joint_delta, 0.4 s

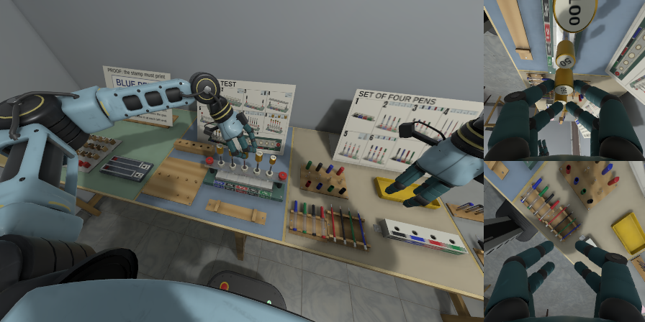R joints 141 68 -124 119 112 -94 87, 391 -278 258, 0 0 -100, 76 -65 0, 30, tips 19 -23 131, 19 23 131, -19 24 131, -19 -23 131. L joints 97 51 -94 104 -68 64 54, 481 93 196, 5 -51 -86, 100 9 0, 23, tips 18 19 131, 19 -20 131, -19 -9 128, -19 10 129. Torso joints 653. Base. Head 15 50. Camera 127 20 567, 62 17 -77, 26 -97 0

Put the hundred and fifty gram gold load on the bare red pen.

R500500500500500500500501t500499501i500501500m500500500r500500500 L498490501487501501497485t500494498i500510497m500500500r500500500 B500500500 E500500
